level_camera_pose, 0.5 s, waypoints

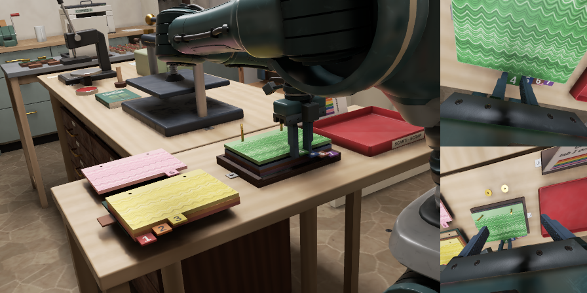R 134 216 1094, 0 100 1, 86 0 52, 110. L 152 366 924, 0 100 -1, 86 0 50, 26. Base. Camera 423, -3 35 94, 100 8 0
R534554524500600501586500552110 L538591481500600499586500550026 B500500500

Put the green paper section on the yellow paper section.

R533554523499600502585500552110 L538589481500600501586500551000 B500500499
